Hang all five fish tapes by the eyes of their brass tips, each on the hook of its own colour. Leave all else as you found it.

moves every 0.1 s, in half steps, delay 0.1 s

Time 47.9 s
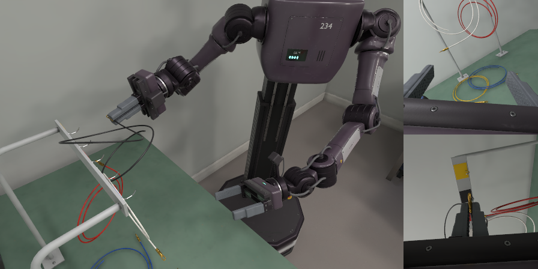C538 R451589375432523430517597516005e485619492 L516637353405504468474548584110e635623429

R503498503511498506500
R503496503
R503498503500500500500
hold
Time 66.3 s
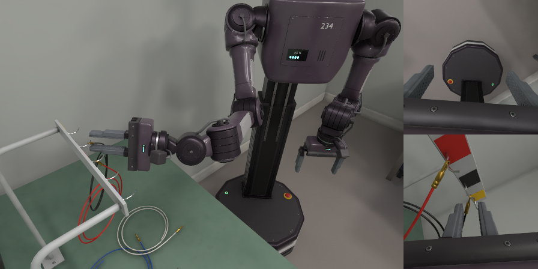C538 R441595364400491500509407535022e541619430 L598660405500600500400500507110e647639474

R538500504
R548504508504498499500
R547510515508490497500
R537516522523472494500e503554574
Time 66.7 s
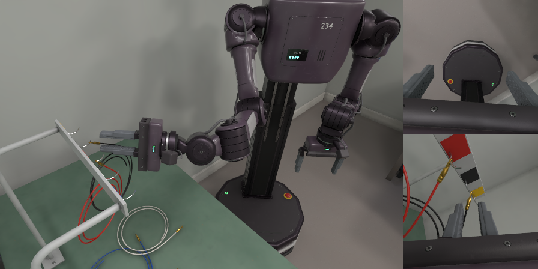C538 R449596364400492498507406533022e546622434 L598660405500600500400500507110e647639474

R530524527537456491500e479572609
R527532530544444493500e475568627
R528540528545440497500e474554634
R531548525544438501500e467538642
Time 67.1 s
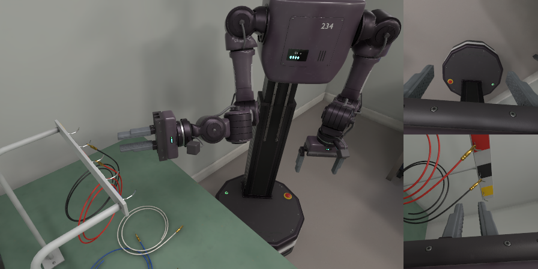C538 R456602370407503463495400506022e542636462 L598660405500600500400500507110e647639474

R530554521542438505500e465520643
R528564517541438513500e453504645
R531574511540440517500
R531590503541446521500
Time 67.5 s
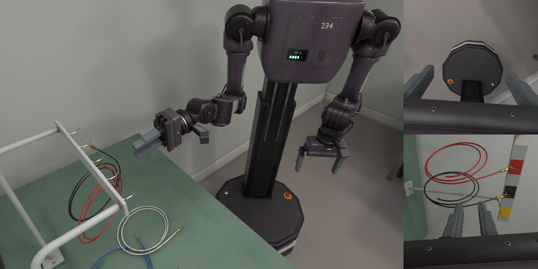C538 R463615374433516428506404472022e532638493 L598660405500600500400500507110e647639474

R528600491545454522500
R527606481551464520500
R527604476558472518500e439492488
R528596474564476512500
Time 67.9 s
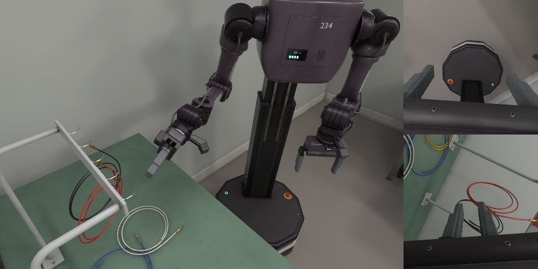C538 R469638371454537420533423445022e519635500 L598660405500600500400500507110e647639474

R528586477567478507500
R527576481569476501500
R528570486569474495500
R530562493569470490500
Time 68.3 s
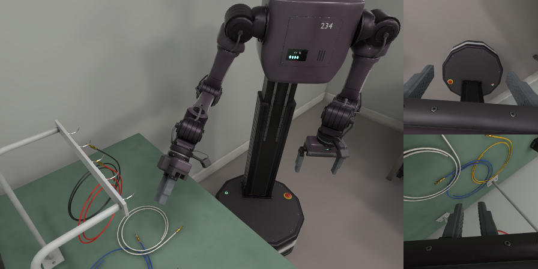C538 R474657366465572441548459422022e513635483 L598660405500600500400500507110e647639474

R533556496566468484500
R535548498562466480500
R534542503558466478500
R527532507548470480500
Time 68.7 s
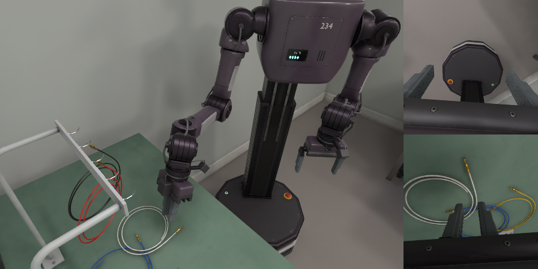C538 R481670365486596476565491424022e522633456 L598660405500600500400500507110e647639474

R520522508537476483500
R514520506523486489500
R510518504511494494500
R504510504504498499500
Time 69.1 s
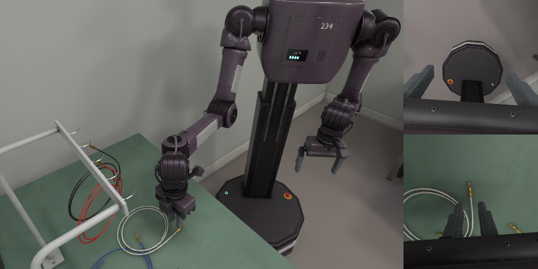C538 R485676366499600499575500434022e522629446 L598660405500600500400500507110e647639474

hold
hold
R504520504500502500493
R503542506
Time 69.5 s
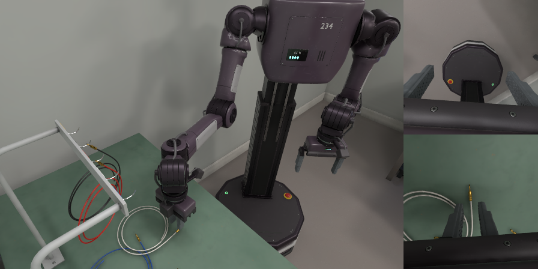C538 R485677366500600500576500435022e521629447 L598660405500600500400500507110e647639474

R503540506500502500500
R501526504
R501518501
R501514501
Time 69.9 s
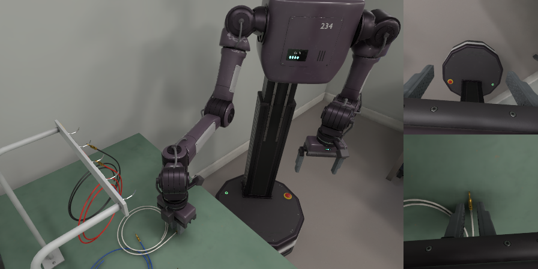C538 R485685367500600501575500434015e519630448 L598660405500600500400500507110e647639474

R501508501
hold
hold
R501498501499500501485
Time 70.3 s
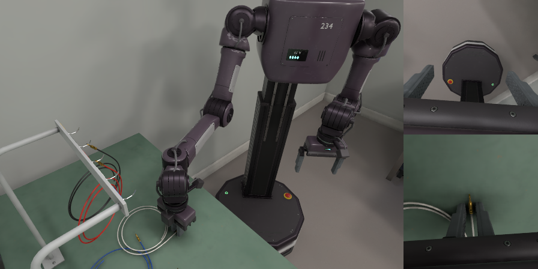C538 R485687366500600500575500434015e519630448 L598660405500600500400500507110e647639474

hold
R501498501500500500500
hold
hold
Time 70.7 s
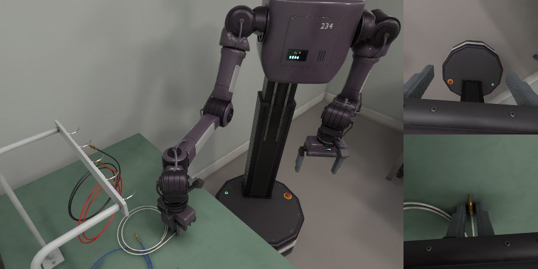C538 R485687366500600500575500434007e519630448 L598660405500600500400500507110e647639474

hold
R503494503
R503476503
R501456501497502500500
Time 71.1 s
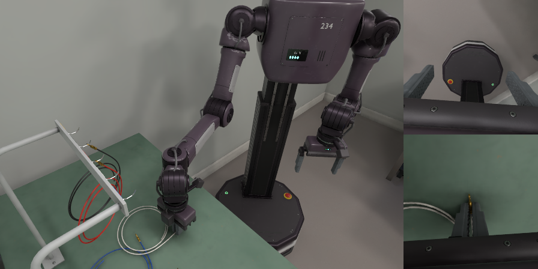C538 R485685367500600500575500434005e519630448 L598660405500600500400500507110e647639474

R497446506486512506500
R490446513473522513500
R486444514460534517500
R483438514449544517500
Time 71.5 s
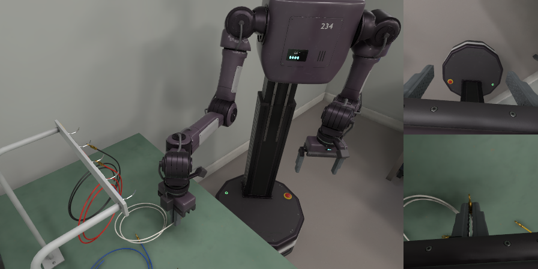C538 R483673368490598482563492423005e524635458 L598660405500600500400500507110e647639474

R486434511441546514500
R490430510439544510500
R494424509438540506500
R499418507435538500500
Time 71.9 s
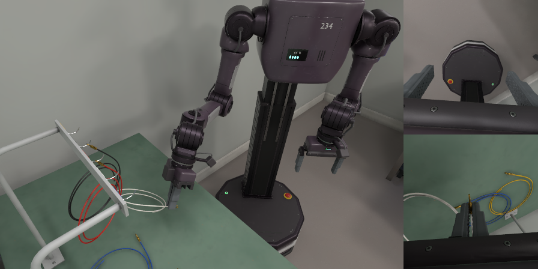C538 R480658370471580448537459417005e521637483 L598660405500600500400500507110e647639474

R504414504432534495500e469484591
R507410501432532492500
R511404497435528486500
R513398493435524481500
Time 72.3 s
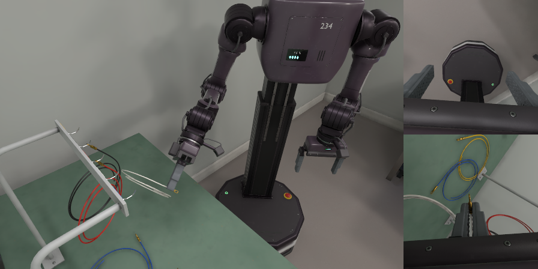C538 R482638370459550423514421441005e520635498 L598660405500600500400500507110e647639474

R514394486438524478500e549508495
R515392479442524476500e548512469
R511392469445528476500e553516435
R504394462449534478500
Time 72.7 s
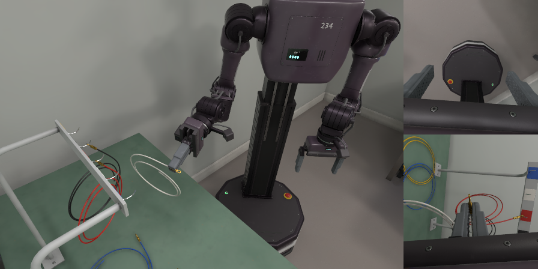C538 R484615365450521416490402481005e531638492 L598660405500600500400500507110e647639474

R494400455455542486500
R484412451459550496500
R471426452470556510500
R462438456480562523500
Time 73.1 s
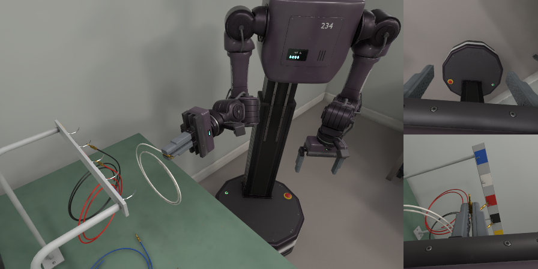C538 R480596355423499436487402516005e543636462 L598660404500600500400500507110e647639474

R455450461487564530500
R450462468490564530500
R453476476490558524500
R460486483490546518500e509412394
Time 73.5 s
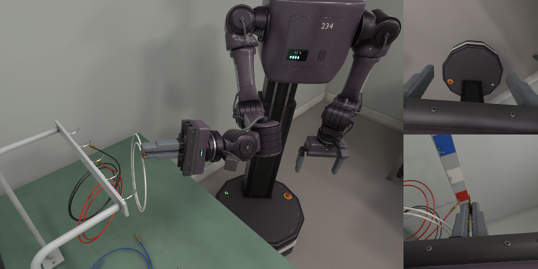C538 R469588347405477479518405524005e545621434 L598660405500600500400500507110e647639474

R469496486493530510500
R479506487496514504500
R483512492497506503500
R489514494
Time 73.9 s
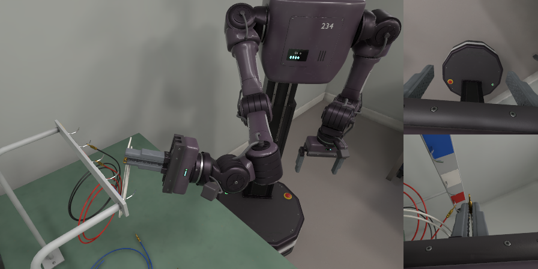C538 R464589344405471494527407524005e544610422 L598660405500600500400500507110e647639474

R494508497
hold
hold
hold
hold
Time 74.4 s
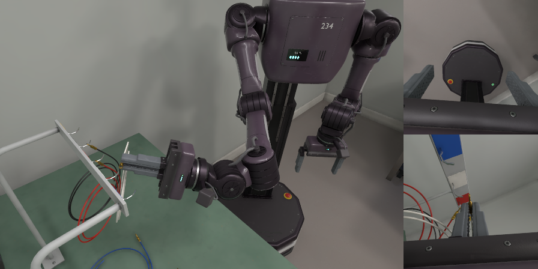C538 R463590343405471494527407524005e544609421 L598660405500600500400500507110e647639474

hold
R500498506
hold
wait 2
R499502501
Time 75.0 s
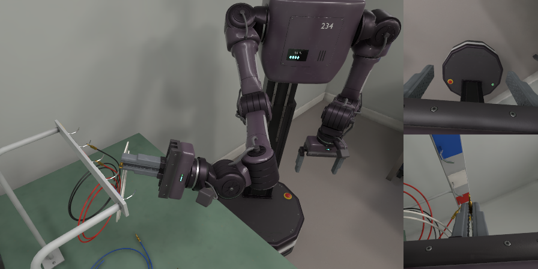C538 R463590343405471494527407524005e544609421 L598660405500600500400500507110e647639474

R497506497
R496508496
R496508499
R494506500496500504500
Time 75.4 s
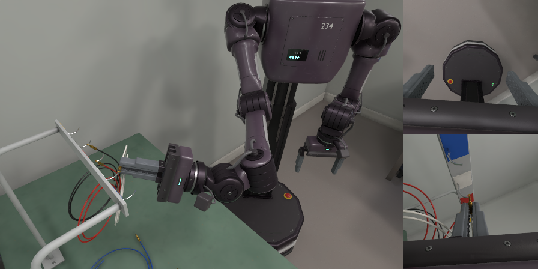C538 R462592342405471494527407524005e543607420 L598660405500600500400500507110e647639474

R494506500493500510500
R494506500490500513500
R497502500489500511500
hold
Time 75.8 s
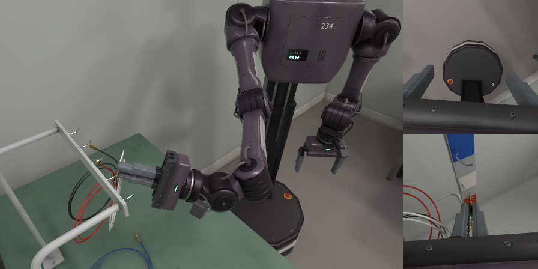C538 R460594341407463497535411531005e541603417 L598660405500600500400500507110e647639474

R501496504499500501500
hold
hold
R501498504
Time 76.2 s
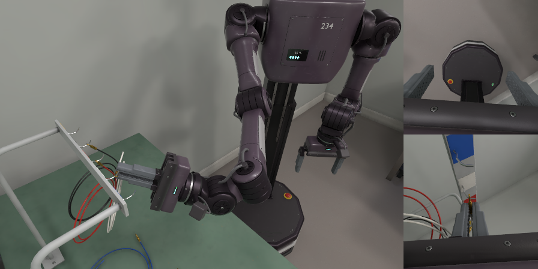C538 R460594341407462497535412531005e541602417 L598660405500600500400500507110e647639474

hold
R501496504500500500517
hold
hold
hold
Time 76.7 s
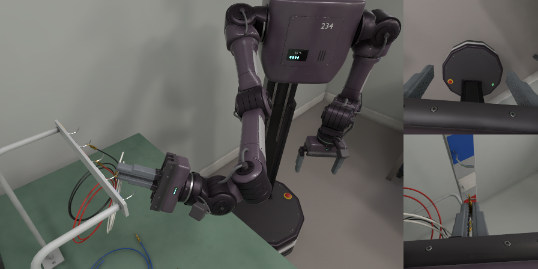C538 R460594341407462497535412531010e541602416 L598660405500600500400500507110e647639474

hold
hold
R511502506
R530508507
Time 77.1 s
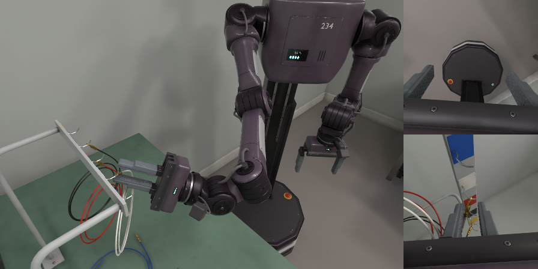C538 R461594341407462497535412531022e541602416 L598660405500600500400500507110e647639474

R538510507504498501500
R538506504513492501500
R530502504521486498500
R524502504531478497500
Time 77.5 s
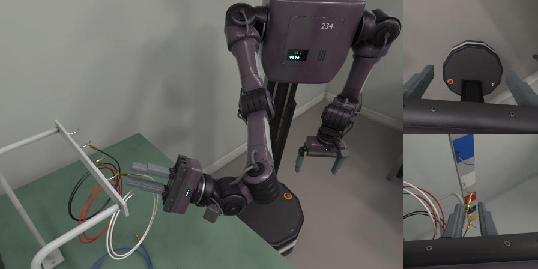C538 R468597341408463490534410526022e545612424 L598660404500600500400500507110e647639474

R523502500538472496500
R528512500545468491500
R535526501554462486500e471564592
R541544507559456480500
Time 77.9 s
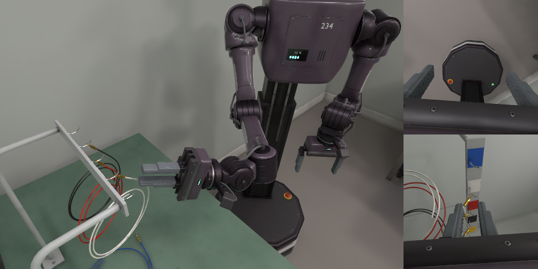C538 R474599340411477460524403503022e540629444 L598660405500600500400500507110e647639474

R541556513561458476500
R538566515561460476500
R535574515564462476500
R528580517564464476500
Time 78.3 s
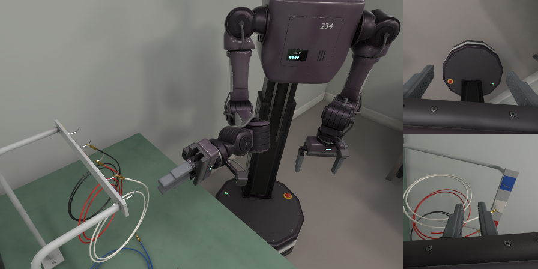C538 R482613343428517433512408463022e539635457 L598660405500600500400500507110e647639474

R526586520564462478500e483500500
R521588521562458483500e472500497
R514590523559456486500e470498493
R504594521554454494500e486500497
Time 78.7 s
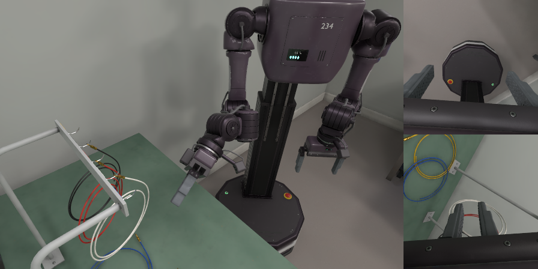C538 R487632347454559433517432428022e534635457 L598660405500600500400500507110e647639474

R493598518545452505500
R482604516535452518500
R465602510524452530500
R449598503519454532500
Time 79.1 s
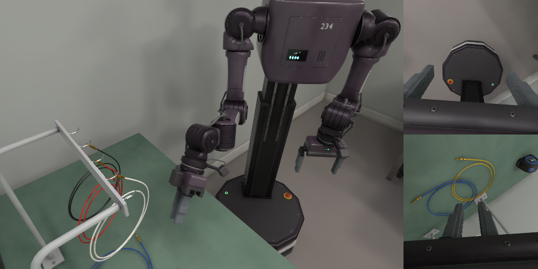C538 R484654350471577443549461422022e536636460 L598660405500600500400500507110e647639474

R434592496516456532500
R424578489513458532500
R418566483511460531500
R422548482510466527500
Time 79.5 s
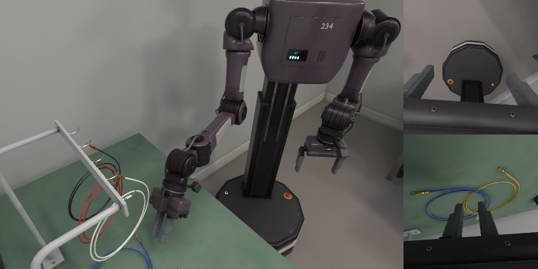C538 R469674349472577443580486441022e528635458 L598660405500600500400500507110e647639474

R432532481509474520500
R450522485504484513500
R470518490501494507500
R487516499500498503500
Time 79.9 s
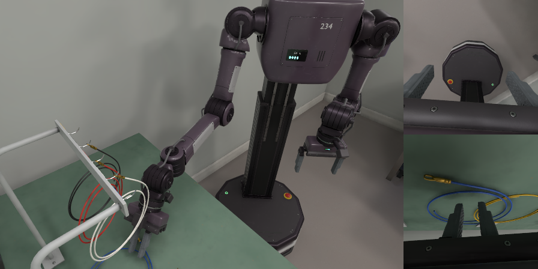C538 R456682345472577443589500455022e519632453 L598660405500600500400500507110e647639474

R497510506500498500500
R504506524506496497500
R510502544511490494500
R516498558514484494500
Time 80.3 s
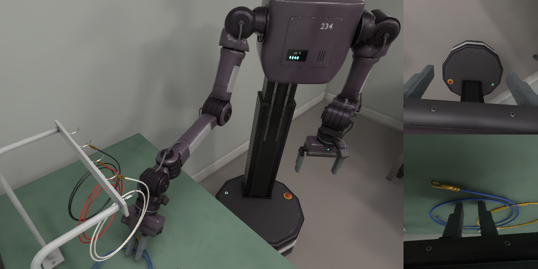C538 R456685348474579444591500458022e519633455 L598660405500600500400500507110e647639474

R517498565517484494500
R517500568518484493500
R517500568518482493500
R517500568518482496500
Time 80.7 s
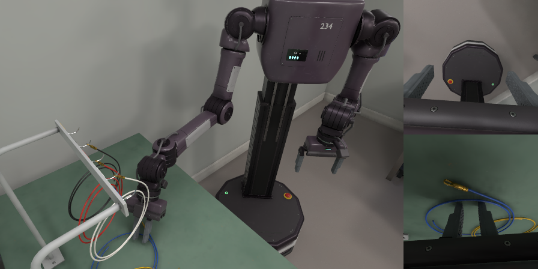C538 R459685362485587452595500470022e521635461 L598660405500600500400500507110e647639474

R520500568518482496500
R519500564518484496500
R514498554516486496500
R513488541516484499500
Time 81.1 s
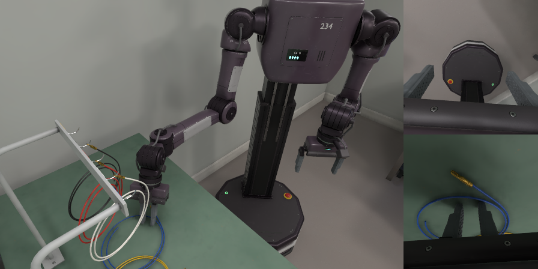C538 R462686376493593463598501483022e525636463 L598660405500600500400500507110e647639474

R514468525518476501500
R517462520524468501500
R518468521528462503500
R519476524530458504500
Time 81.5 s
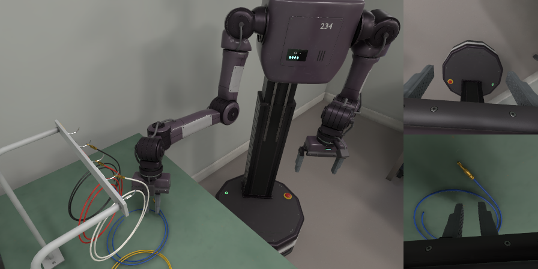C538 R465680382498597477600502503022e525635457 L598660405500600500400500507110e647639474

R517482523528460503500
R514488520524466501500e490492487
R510490516518476501500e490496496
R507494510513486501500
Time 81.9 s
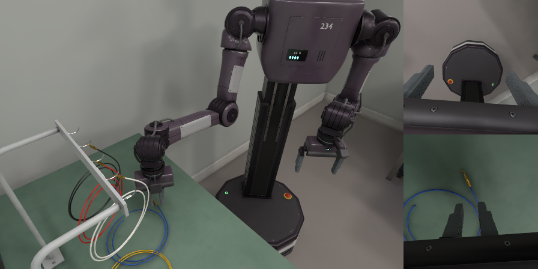C538 R468677386500600496595501531022e523633454 L598660405500600500400500507110e647639474

R504496504504494501500
hold
hold
hold
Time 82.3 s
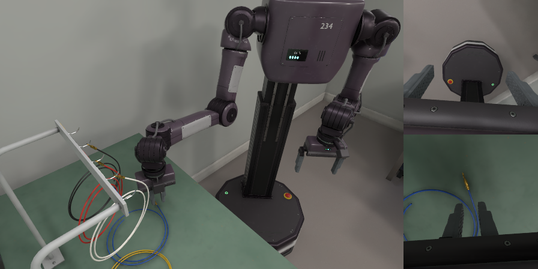C538 R469677387500600500594500535022e523633454 L598660405500600500400500507110e647639474

hold
R503498500
hold
R503498500
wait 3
